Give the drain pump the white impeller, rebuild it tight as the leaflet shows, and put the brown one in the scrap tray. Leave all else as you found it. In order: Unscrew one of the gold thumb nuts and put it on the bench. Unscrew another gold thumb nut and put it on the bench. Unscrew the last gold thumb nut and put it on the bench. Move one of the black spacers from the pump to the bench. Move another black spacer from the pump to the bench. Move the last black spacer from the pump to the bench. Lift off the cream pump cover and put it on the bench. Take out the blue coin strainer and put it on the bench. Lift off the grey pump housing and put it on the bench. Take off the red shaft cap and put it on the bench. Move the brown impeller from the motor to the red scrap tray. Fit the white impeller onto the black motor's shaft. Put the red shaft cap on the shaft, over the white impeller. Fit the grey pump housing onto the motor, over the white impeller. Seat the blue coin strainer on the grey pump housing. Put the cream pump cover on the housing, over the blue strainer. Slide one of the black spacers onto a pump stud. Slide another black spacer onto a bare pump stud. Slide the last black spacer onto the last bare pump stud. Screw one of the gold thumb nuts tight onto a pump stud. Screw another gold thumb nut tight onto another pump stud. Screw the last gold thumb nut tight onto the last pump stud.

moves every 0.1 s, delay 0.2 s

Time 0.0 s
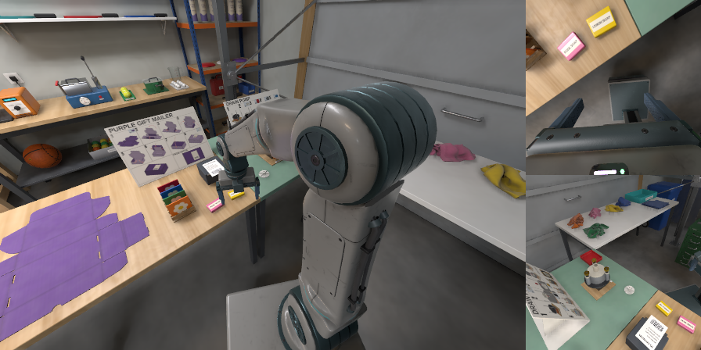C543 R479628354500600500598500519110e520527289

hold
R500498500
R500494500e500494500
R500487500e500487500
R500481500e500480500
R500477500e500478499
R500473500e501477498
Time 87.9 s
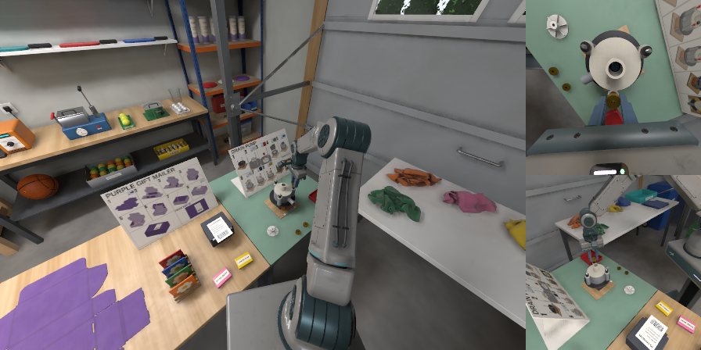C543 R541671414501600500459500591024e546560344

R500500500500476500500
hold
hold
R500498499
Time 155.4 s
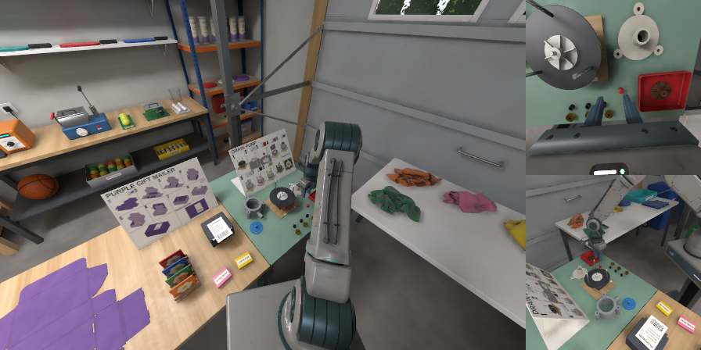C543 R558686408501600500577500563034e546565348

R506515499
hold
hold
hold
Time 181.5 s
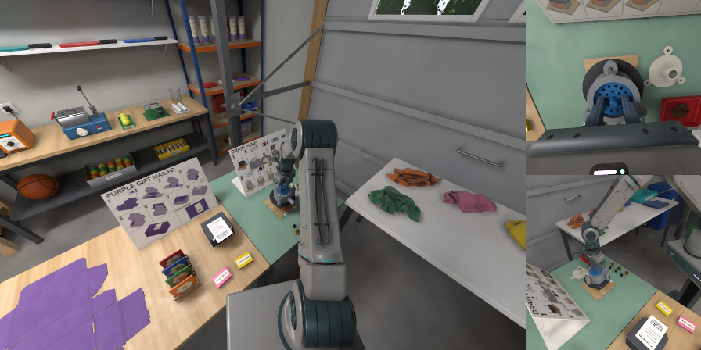C543 R526679412501600500577499564030e530562347

R503481503
R509477508
R517479518500501500518
R527490528
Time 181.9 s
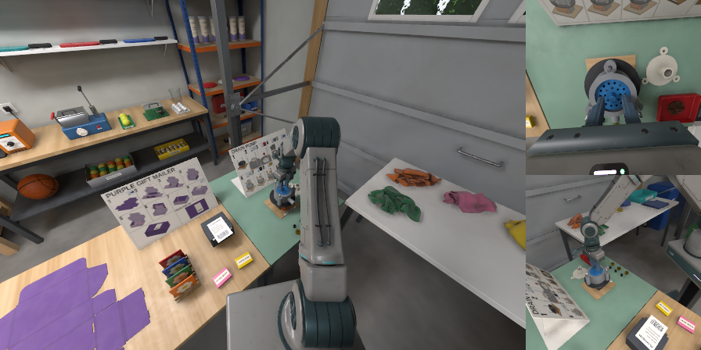C543 R527673413501600500577499564030e530559346

R533502535
R535513537
R534521535
R531529532
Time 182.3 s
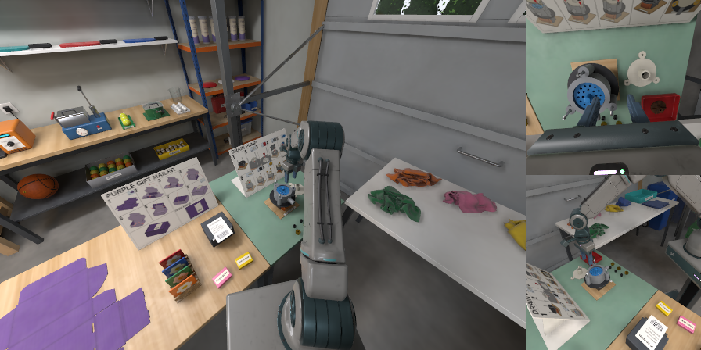C543 R538670424501600500578499563048e535564349

R528534529
R522539523
R516538516
R508530508
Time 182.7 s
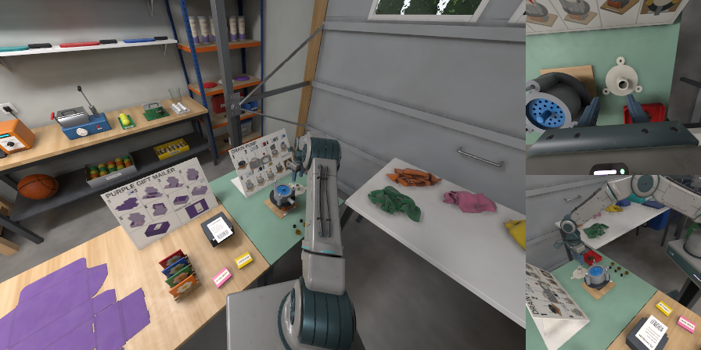C543 R550681437501600499578500563048e541581358

R503518503
R500508501
hold
hold
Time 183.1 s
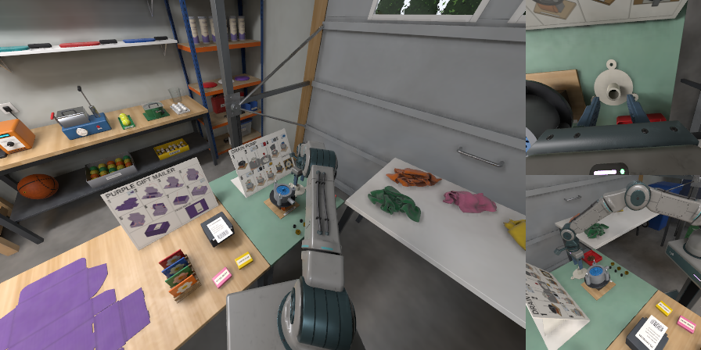C543 R553692440501600500578499563048e544594363

hold
R500507500
R500515500
R500522500
R500523500
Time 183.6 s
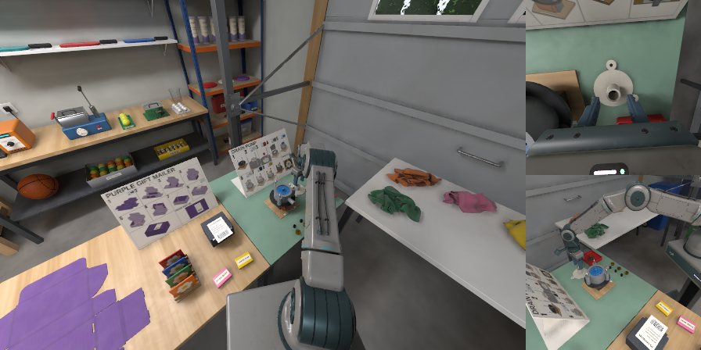C543 R553693441501600500578499563048e544594363

R500522499
R500518499
R500510500
hold
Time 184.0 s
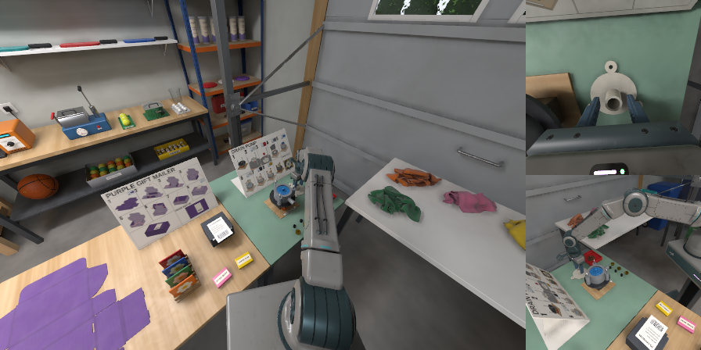C543 R553702440501600500577499563048e544601365

hold
R500499500500500501460
R501500500500500501460
R501500500500501500464
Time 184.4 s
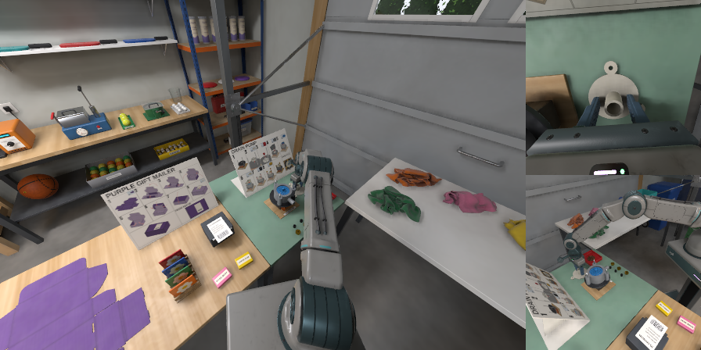C543 R553705440501600500577499563048e544602365

hold
hold
hold
R500497500
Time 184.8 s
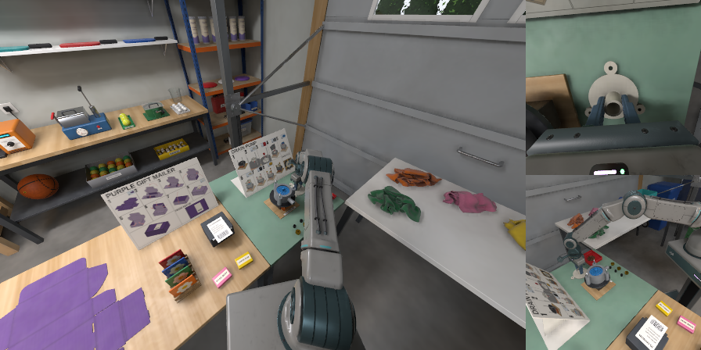C543 R554704440501600500578500563029e544603365

R500490500
R499474500
R499459499
R497448498
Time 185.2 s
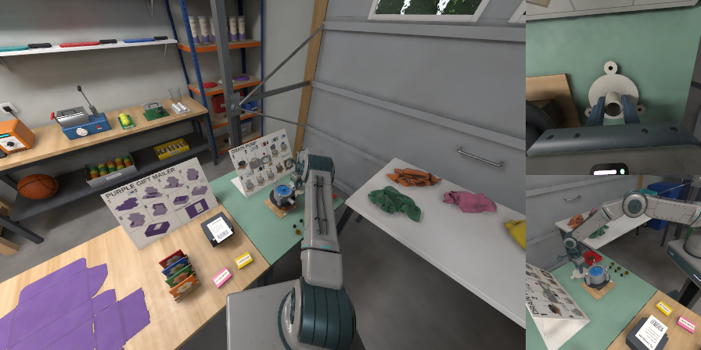C543 R554702440501600500578499563029e544601365

R496445496
R493445493
R490446491
R486448488500499500500
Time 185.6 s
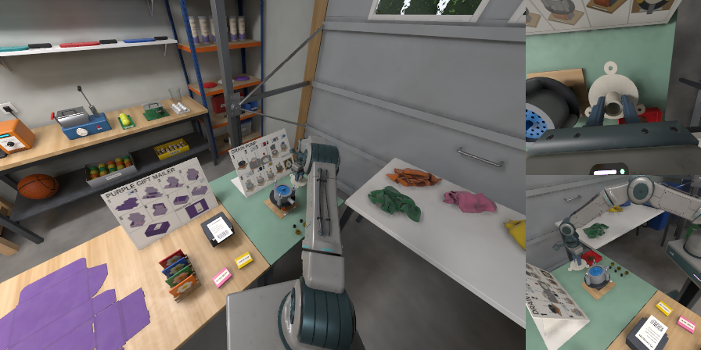C543 R552682439501600500578499562029e543588361

R482450484
R476456478
R470463472
R464477467
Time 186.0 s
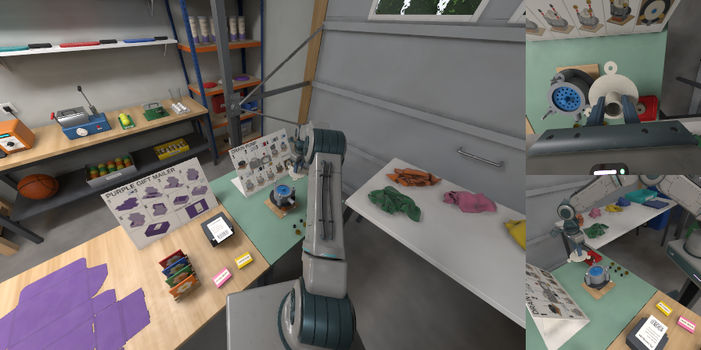C543 R546661434501600501578499563029e540571353

R462491465499500500500
R464510467
R470522472
R481525482
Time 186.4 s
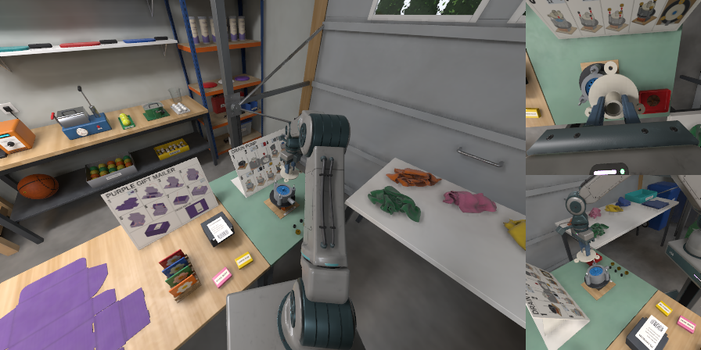C543 R532654420501600500578499563029e534557343

R491520492
R498512498
hold
hold
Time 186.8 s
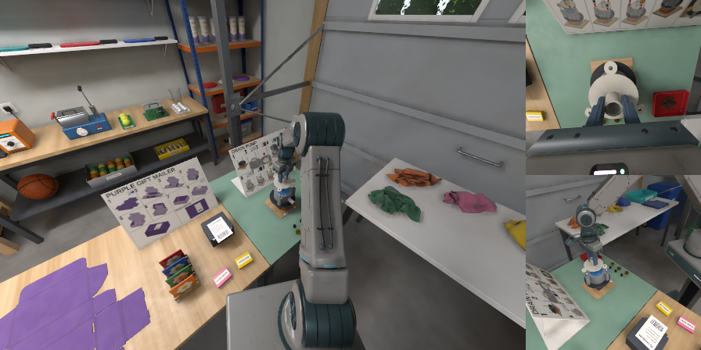C543 R525663414501600500578499563029e530555342

hold
hold
R501500499
R501502498
R502504497
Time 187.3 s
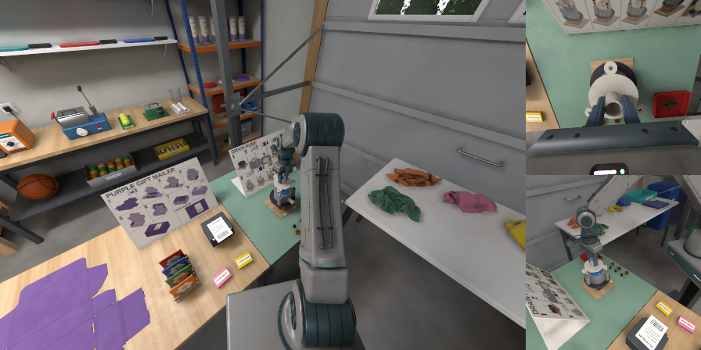C543 R525663414501600500578499563029e530555342

R503504496
R503504496
R503504496
R502505498
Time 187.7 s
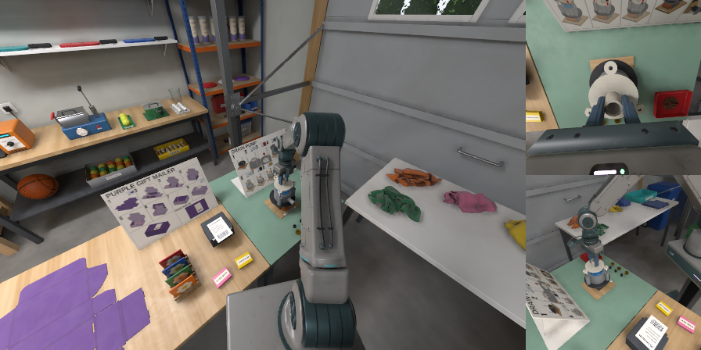C543 R526665413501600500578499563029e530555342

R501506500
R500506500
R500506500
R500506499
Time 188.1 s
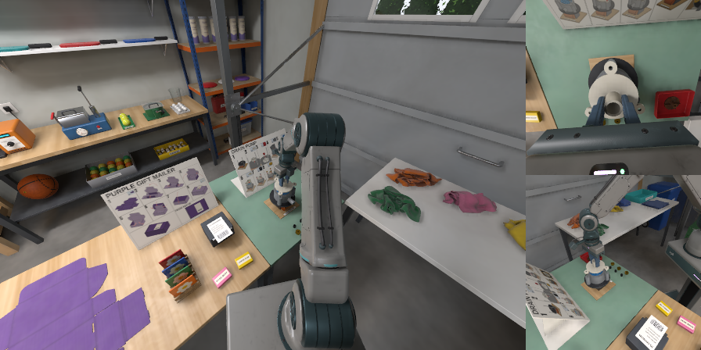C543 R526667412501600500578499563029e530555342

R500506499
R500506500
R500506500
R500506500
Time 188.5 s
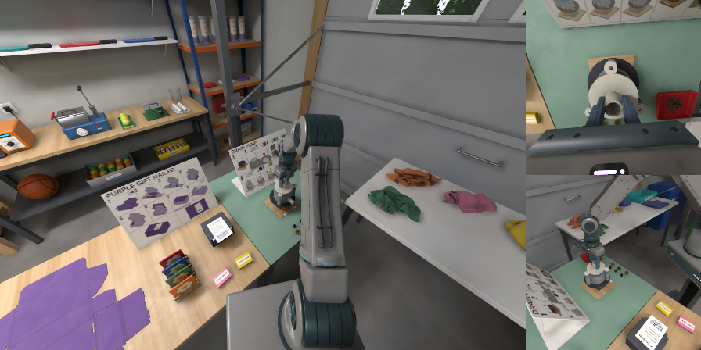C543 R526669412501600500578499563029e530556343

R500505500
R500505500
R500506500
R500506500
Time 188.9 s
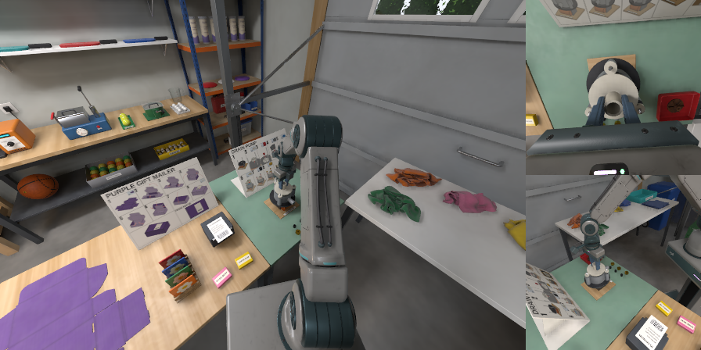C543 R526672412501600500578499563029e530558344

R500506500
R500505500
R500504500
hold
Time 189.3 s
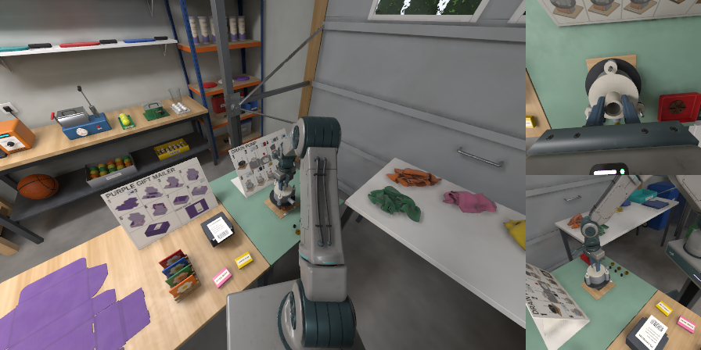C543 R526674412501600500578499563029e530559345

hold
R500500500500500500500
hold
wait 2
R500500500500500500519
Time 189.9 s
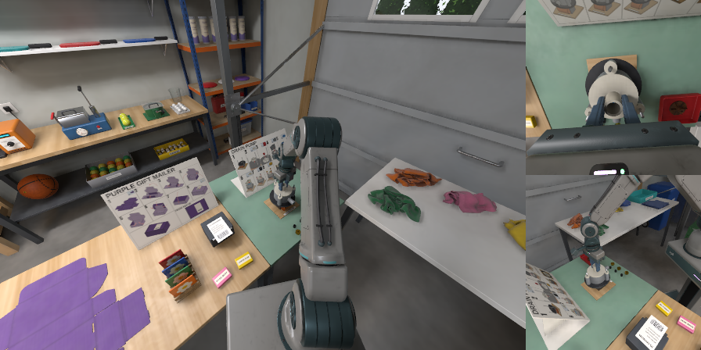C543 R526674412500600500578500563029e531559346

hold
hold
hold
R500499500
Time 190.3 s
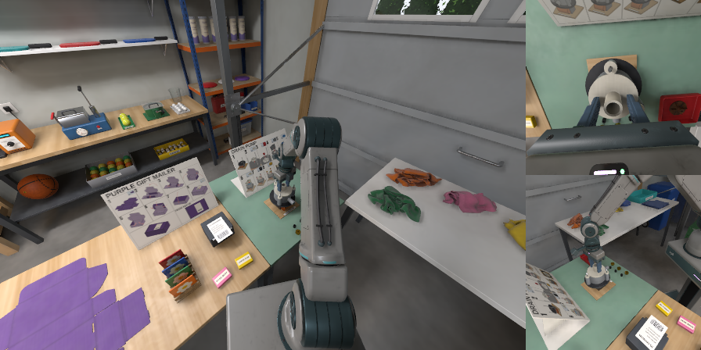C543 R526674412500600500578500563048e531559346

R500496500
R500490500
R500482499
R502478497
R509480490
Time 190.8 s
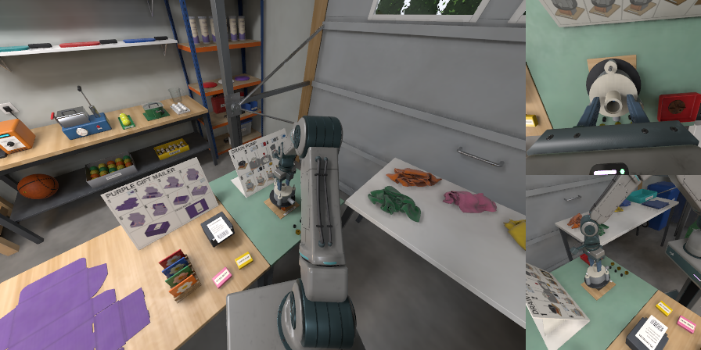C543 R526672412500600500578500563048e531558345

R517489480500500499484
R526502469
R532515462
R533525461
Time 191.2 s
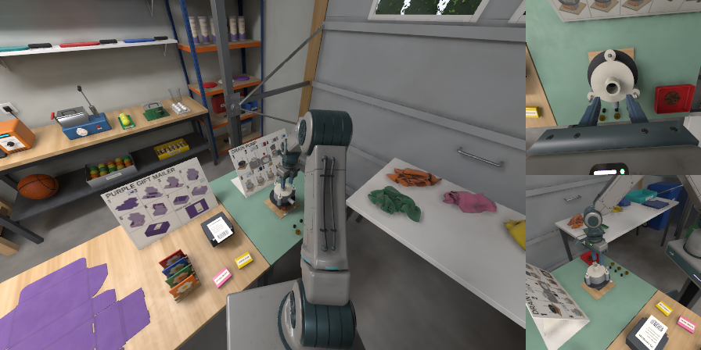C543 R531665407501600500578499563033e532553340

R531532463
R527539467
R523544471
R518549478
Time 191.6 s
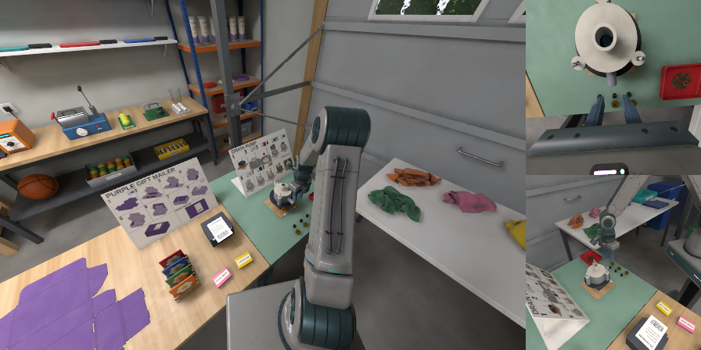C543 R544676391501600500578499563032e538550336

R512547485
R507537492
R503523497
R501511499
